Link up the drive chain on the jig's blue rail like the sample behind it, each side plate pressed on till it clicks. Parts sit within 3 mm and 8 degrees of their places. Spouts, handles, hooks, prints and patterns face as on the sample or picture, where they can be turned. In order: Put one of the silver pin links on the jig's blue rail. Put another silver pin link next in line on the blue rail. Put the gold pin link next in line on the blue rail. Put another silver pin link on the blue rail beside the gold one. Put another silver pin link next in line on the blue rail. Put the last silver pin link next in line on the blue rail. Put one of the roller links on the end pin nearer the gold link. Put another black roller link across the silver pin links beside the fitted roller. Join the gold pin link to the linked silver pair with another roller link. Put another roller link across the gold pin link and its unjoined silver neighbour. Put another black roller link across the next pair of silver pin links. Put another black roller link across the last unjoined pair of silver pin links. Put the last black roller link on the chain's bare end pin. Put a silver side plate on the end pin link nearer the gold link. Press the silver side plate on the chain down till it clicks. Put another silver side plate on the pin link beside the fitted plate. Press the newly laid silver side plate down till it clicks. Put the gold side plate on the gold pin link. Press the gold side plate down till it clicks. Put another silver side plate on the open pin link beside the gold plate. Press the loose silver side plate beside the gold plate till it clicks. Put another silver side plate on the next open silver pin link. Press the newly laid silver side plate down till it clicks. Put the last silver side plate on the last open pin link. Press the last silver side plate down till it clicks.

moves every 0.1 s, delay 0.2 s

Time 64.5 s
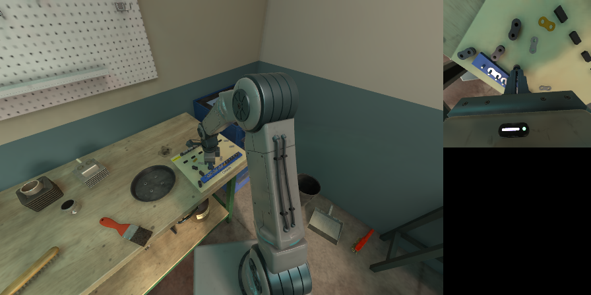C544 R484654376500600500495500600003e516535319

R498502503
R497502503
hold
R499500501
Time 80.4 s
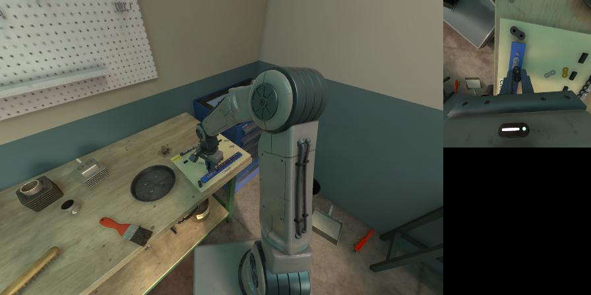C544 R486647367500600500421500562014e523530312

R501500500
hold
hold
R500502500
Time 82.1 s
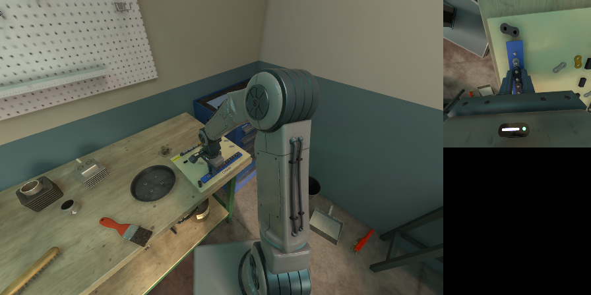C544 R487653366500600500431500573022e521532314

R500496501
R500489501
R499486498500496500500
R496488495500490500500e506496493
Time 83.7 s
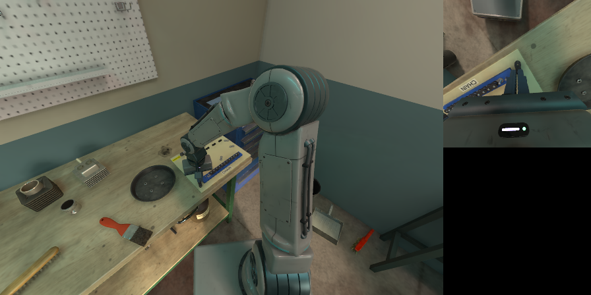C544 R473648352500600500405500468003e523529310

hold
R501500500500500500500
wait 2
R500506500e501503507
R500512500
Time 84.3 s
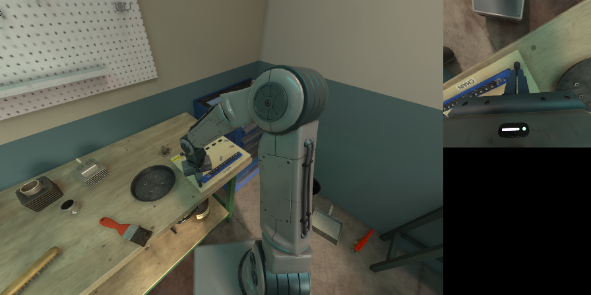C544 R473648352500600500406500466003e523530310

R500513500
R500509500
R500505500
R500503500
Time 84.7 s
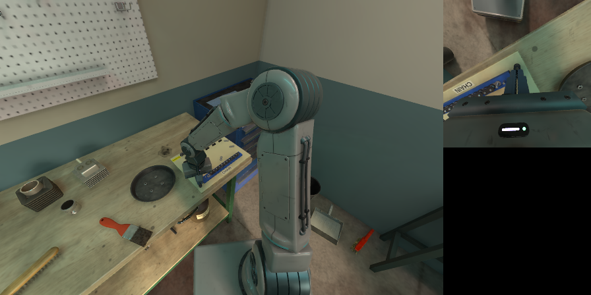C544 R473653352500600500406500466003e523531314

R499502499
R498502498
R496502497
R496502497
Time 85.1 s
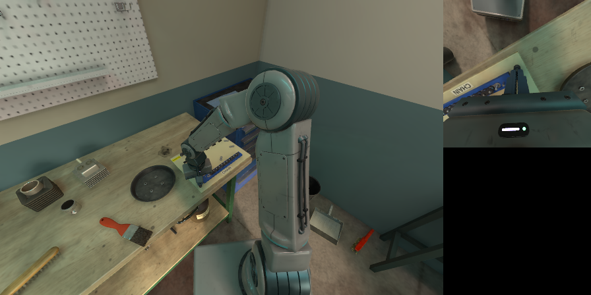C544 R473653352500600500406500466003e522532314

R496502497
R497502497
R497502497
R497502497
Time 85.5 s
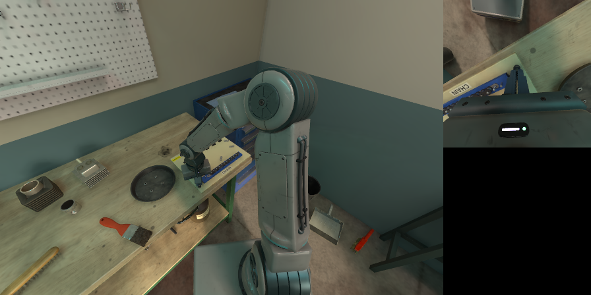C544 R472653351500600501406500466003e521532314

R498500498
R499498499
R500494500
R500490500
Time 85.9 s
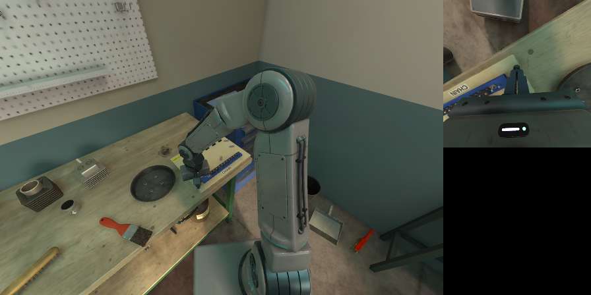C544 R471653350500600500406500466003e521531314

R501489500
R502491502500500500518
hold
R500500501
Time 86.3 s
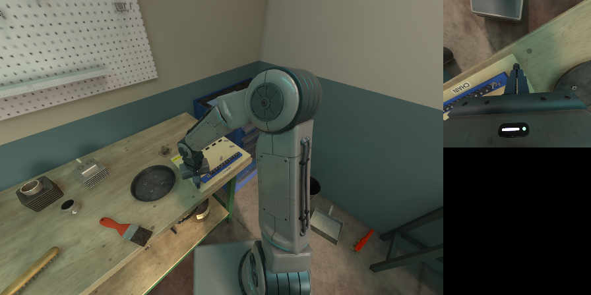C544 R471650350500600501406500466003e523530311

hold
R500501499
hold
hold
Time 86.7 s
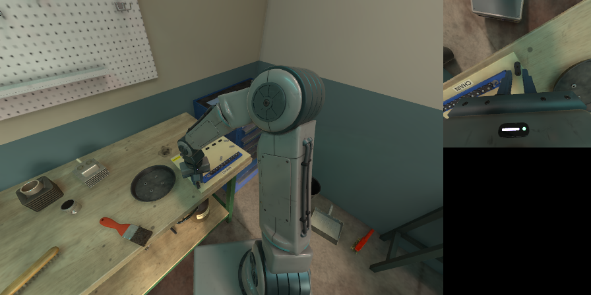C544 R471649351500600500406500466021e523530311

hold
hold
R500510500500499500500
R499519500
R499517501
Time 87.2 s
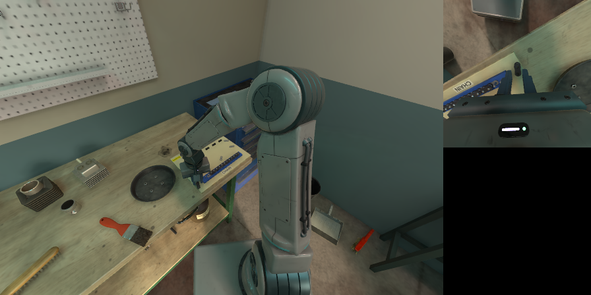C544 R471651350500600500406500466021e522530312

R500508500500500500479
hold
R500501500
hold
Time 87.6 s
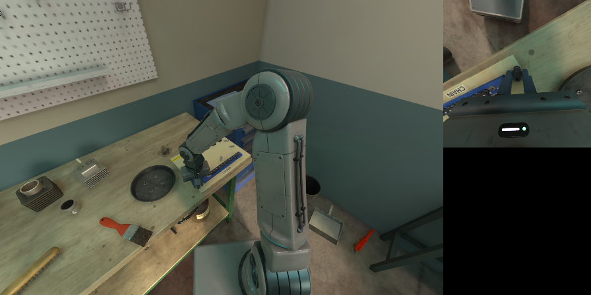C544 R471655350500600500406500465014e521532315

R500498500
R500488500
R501477500500501500500
R502478502500506500500
R504486504500514500500
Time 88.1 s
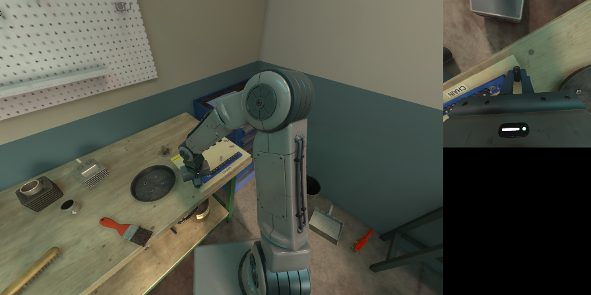C544 R471652350500600500406500465014e522530312

R507494508499524500500
R509497510500532500500
R511499512500538500500
R511500513500541500500
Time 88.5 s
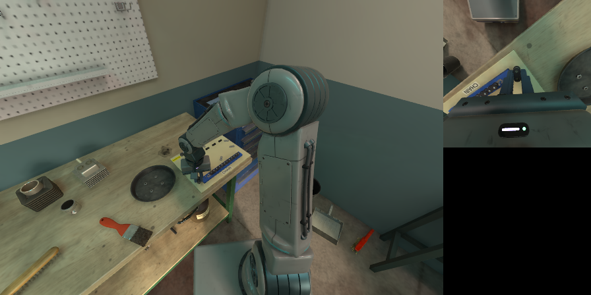C544 R473647353500600500400500491014e522529309

R511501513500540500500e500501501
R511502511500536500500
R509502509500530500500
R506502507501523500500
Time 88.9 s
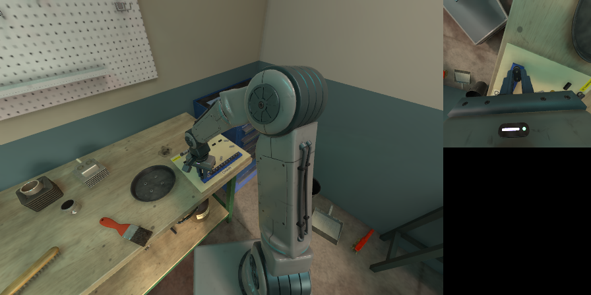C544 R478647358500600500412500547014e522529309

R504501505501515500500
R503500502500508500500
R502500501500504500500
hold
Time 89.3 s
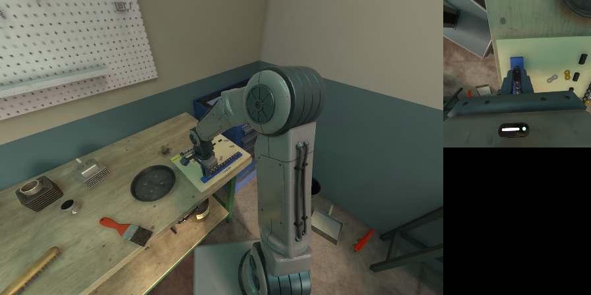C544 R481647361500600500430500571014e521529309

hold
hold
R500502500
R500504500
R500505500
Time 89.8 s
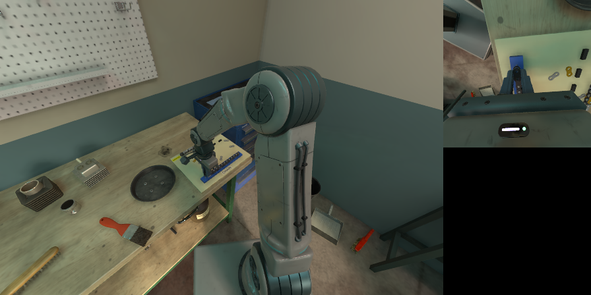C544 R481648361500600500431500573014e521529309

R500506500
R500510500
R500512500
R501508500
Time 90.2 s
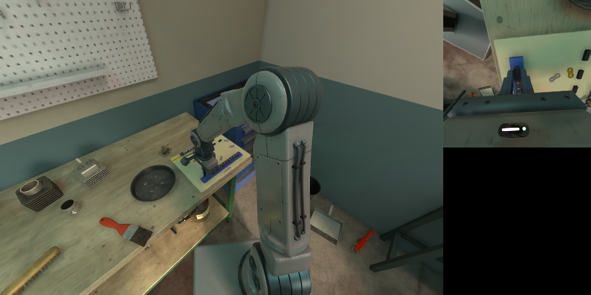C544 R481650361500600500431500573014e520530311

hold
hold
R500502500499500500510
R500502500499500500507
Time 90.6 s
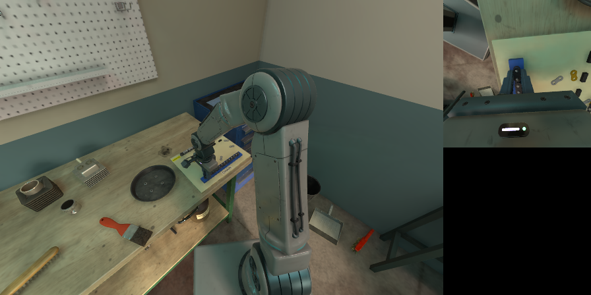C544 R481653361500600501431500573014e519531312

R500501500
hold
R500495500
R500490500
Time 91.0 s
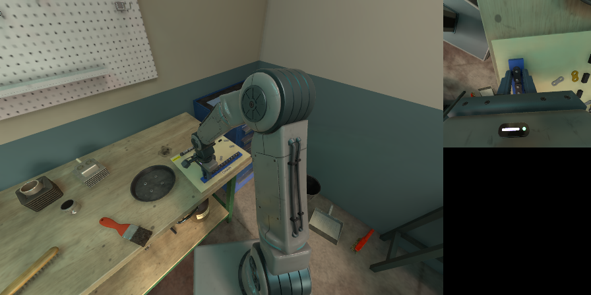C544 R481653361500600500431501573021e519531313

R502487503501501500500
R506488509501502500500
R512491520500505500500
R518494530499508500500
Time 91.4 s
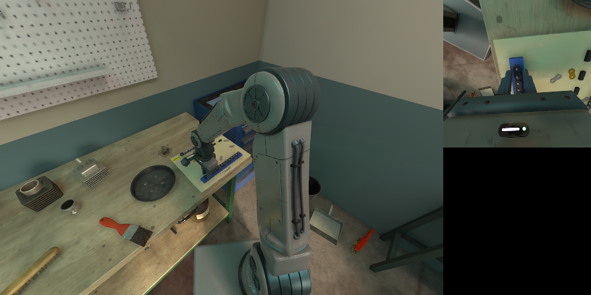C544 R481649362500600500432500573021e521530310

R522497539500510500497
R526498545500512500500
R529499549500513500500
R530500551500513500500e512516527
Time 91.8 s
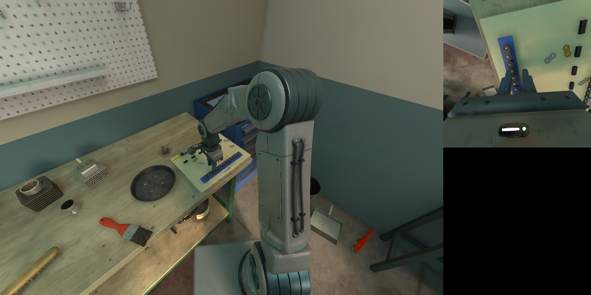C544 R489647375500600500441500581018e523533317

R529502550501513500500
R528504548501513500500
R525505543500511500500
R522506538500510500500
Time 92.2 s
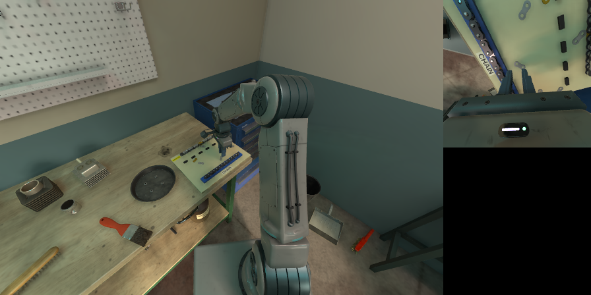C544 R502647396500600500458500591018e527541328

R519505531501508500500
R514504523501506500500
R509503516501504500500
R505502510500503500500
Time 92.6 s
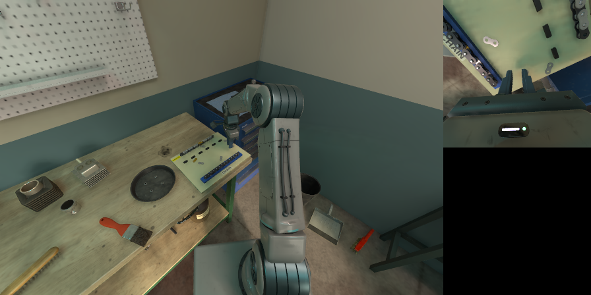C544 R511650411500600500471500596018e529548337

R503501505
hold
hold
hold
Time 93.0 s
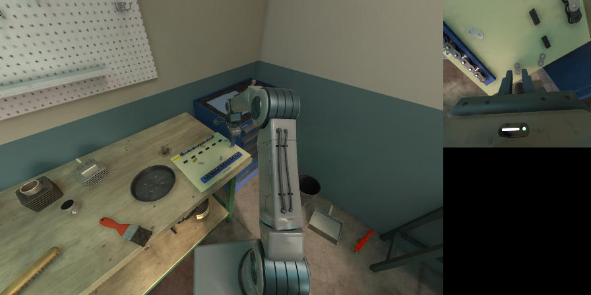C544 R513650415500600500474500597018e530550339

R500511499
R500520499
R500518500
R500509501
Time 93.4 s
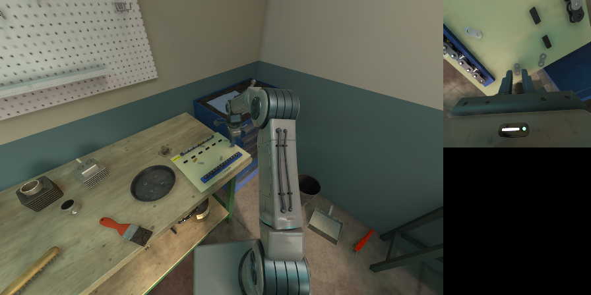C544 R513655415500600500474500597018e529552340

R500502500
hold
R500501500500500500482
hold
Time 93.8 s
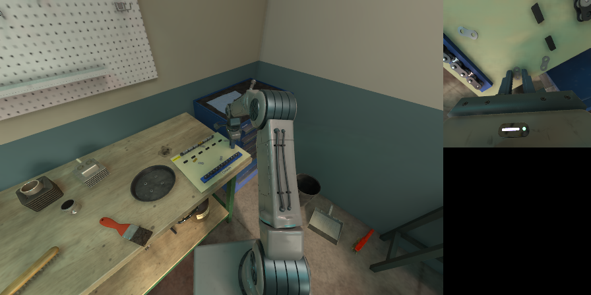C544 R513657415500600500474500597018e529553341

hold
hold
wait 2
R500488500
R500475498
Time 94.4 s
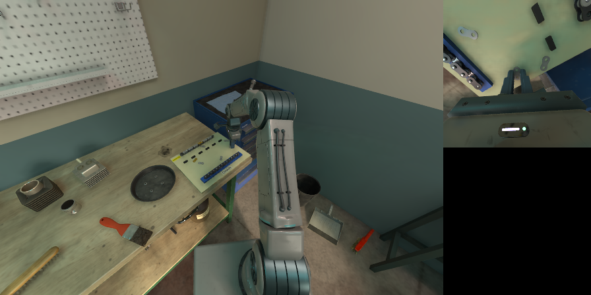C544 R513657415501600500474500597012e529552341

R502474491500495500500
R504483482500488500500
R505490472500481500500e513480479
R506493464500476500500
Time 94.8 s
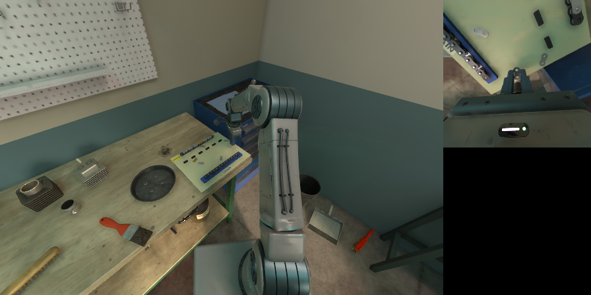C544 R514648411500600500467500594012e530547335

R507498463500476500500
R506501468500479500500
R503502478499485500500
R502501487499491500500
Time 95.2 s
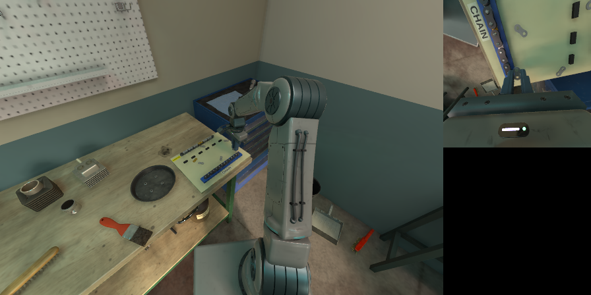C544 R516646397500600501437499578012e535538325

R501501495
R501501498500499500500
hold
hold
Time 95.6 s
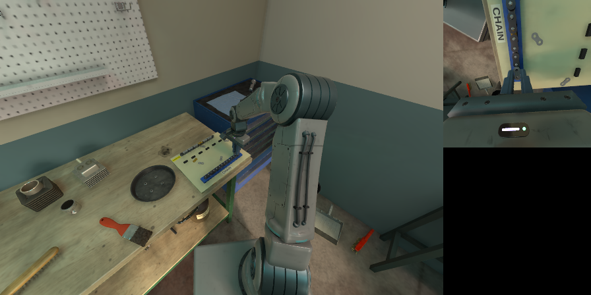C544 R517647393500600500431500573012e536537323

R498504499
R496508497
R497508497
R499505499
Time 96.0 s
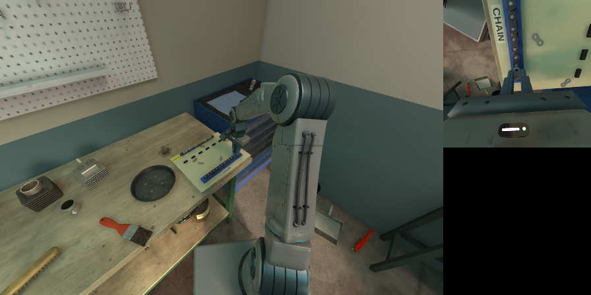C544 R516649393500600500431500573012e536537324

R500503500
R500503500
hold
R500501499
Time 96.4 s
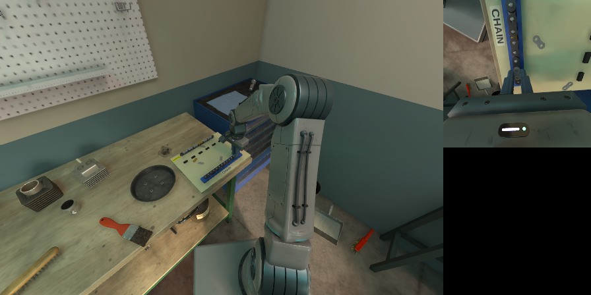C544 R516650392500600500431500573012e536538325

hold
hold
R500501500500500500510
R500501500500500500506
hold
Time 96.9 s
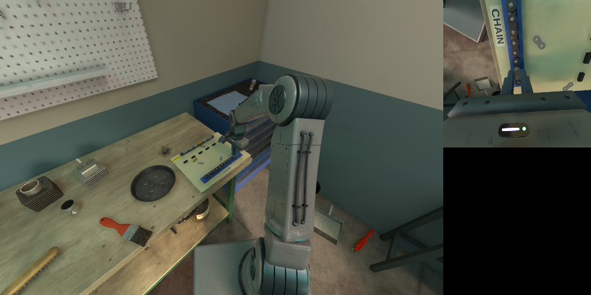C544 R516651392500600500431500573012e536538325

hold
R500498500
R500495500
R500494500
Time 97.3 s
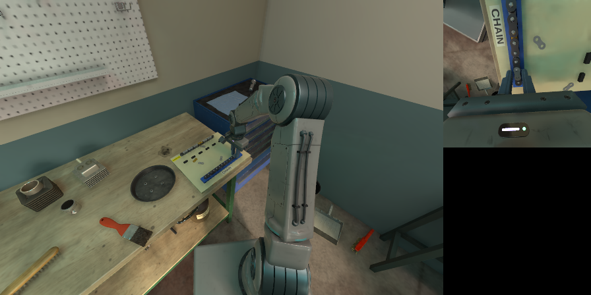C544 R516651392500600500431500573018e536538325

R500495500
hold
hold
R500500500500500500490
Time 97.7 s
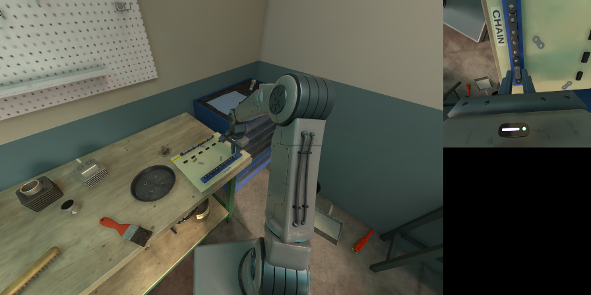C544 R516649392500600500431500573018e536537324

hold
hold
hold
hold
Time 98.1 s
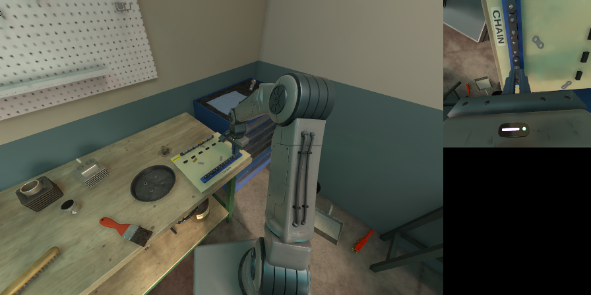C544 R516649392500600500431500573007e535537324

R500503500
R500506500
R500508500
R500509500
R500513500
R500517500
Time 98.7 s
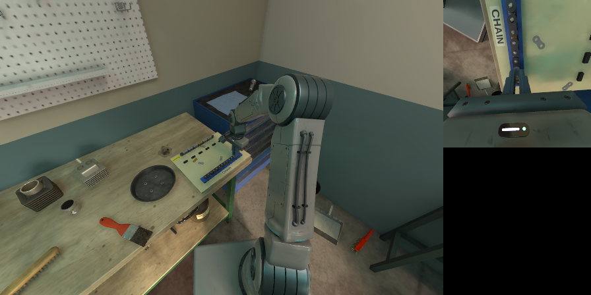C544 R516650393500600501431500573007e535538325

R500518499
R500520499
hold
hold
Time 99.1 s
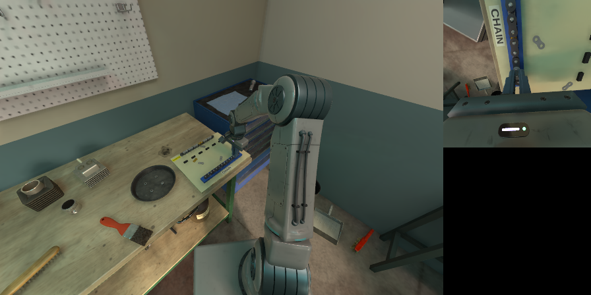C544 R516651394500600501431499573007e535538326

R500512499
R500504499
R500500499
R500497501500501500500
R498493509500505500500
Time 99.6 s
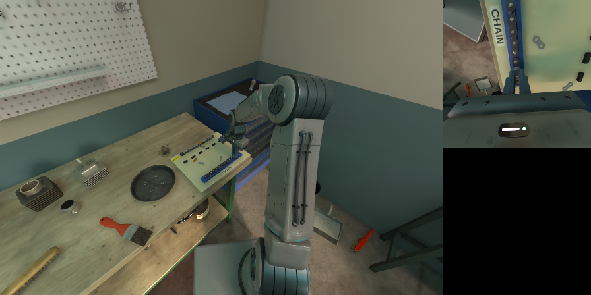C544 R516650392500600500431500573007e535538324

R494491520500511500500
R490493534500519500500
R486496545500525500512e490523528
R485500550500528500500
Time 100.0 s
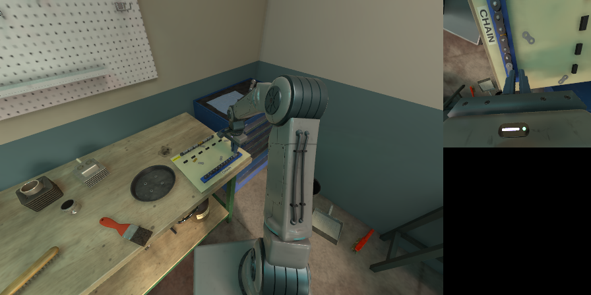C544 R513647400500600500444500583007e533541329

R486505549500528501500
R487507543500524501500
R489508535500520500500
R493506524501513500500
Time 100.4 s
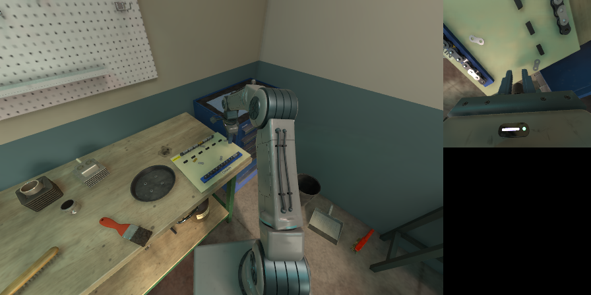C544 R508648420500600499480501598019e527554342

R496504513501507500500
R499501505501503500500
hold
hold
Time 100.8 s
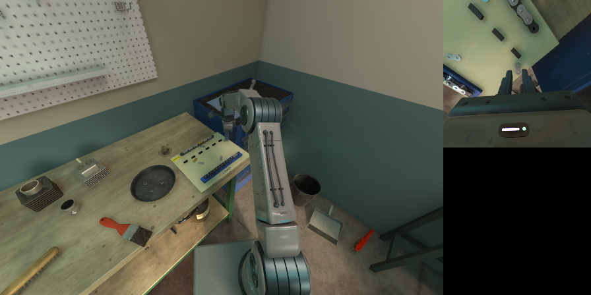C544 R505650427500600500493500600019e524560347

hold
R500511500
R500520500
R500519500
R500508500500500500481
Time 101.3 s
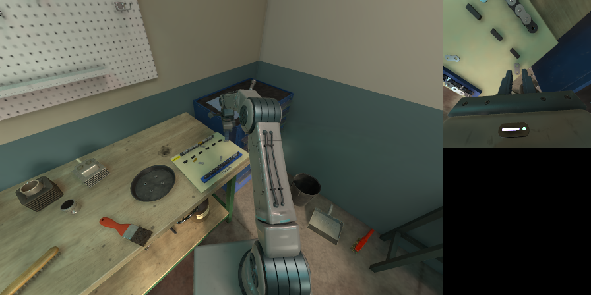C544 R505653427500600500493500600019e523562348

R500502499
hold
hold
R500499500
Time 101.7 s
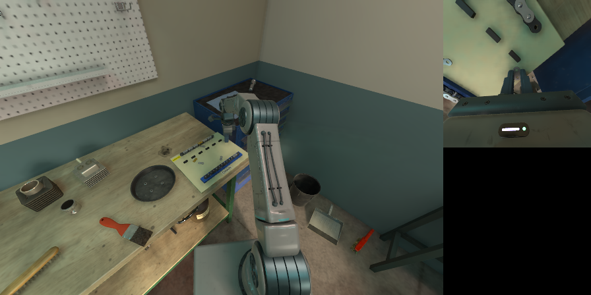C544 R505657427500600500493500600012e523563348

R500488500
R500476498500499500500
R501475488500495500500
R503483476500489500500
R505490461500481500500
